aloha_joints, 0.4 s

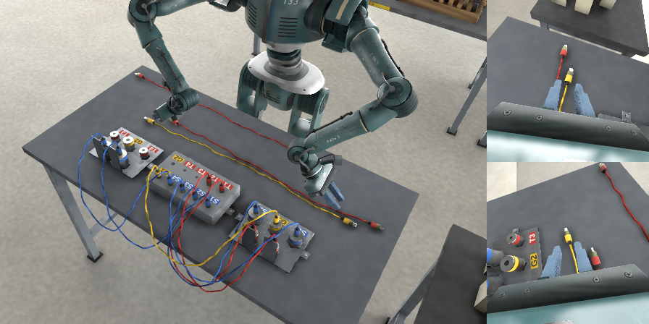R joints 87 25 -130 97 74 -95 -6, 395 -278 77, -5 -72 -70, -100 7 -1, 26. L joints 82 51 -124 101 55 -94 -21, 382 424 73, -6 71 -70, 100 9 0, 26. Torso joints 493. Base. Camera 1171 571 1069, -57 -35 -74, -55 83 3
[1.433, 0.897, -2.171, 1.771, 0.956, -1.634, -0.375, 0.24, 1.520, 0.428, -2.277, 1.701, 1.288, -1.654, -0.105, 0.23, 0.493, 0.000, 0.000, 0.000]

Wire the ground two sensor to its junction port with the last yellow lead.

[1.381, 0.842, -2.220, 1.742, 0.875, -1.643, -0.351, 0.24, 1.476, 0.398, -2.341, 1.682, 1.217, -1.661, -0.110, 0.23, 0.494, 0.000, 0.000, 0.000]
